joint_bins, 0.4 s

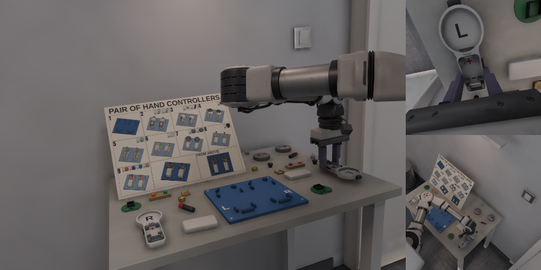R joints -43 89 101 121 97 81 100, 633 -122 26, 1 0 -100, -3 100 0, 39. Torso joints 593. Base. Camera -54 492 361, 93 -28 -23, -31 -95 -9

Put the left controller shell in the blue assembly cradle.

90 137 113 149 115 137 42 65 125 128 128 128
